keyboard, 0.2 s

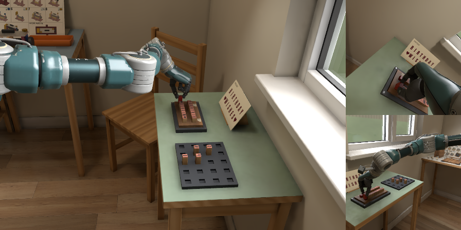R 49 623 1141, 1 100 1, 100 -1 8, 4, tips 16 34 124, 16 59 125, 6 45 63, -10 43 56, -22 42 51. Base. Camera 687, 2 53 85, 100 -3 0

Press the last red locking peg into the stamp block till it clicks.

> d1 f3 s2 l1 x4 thumb 0 0 -1
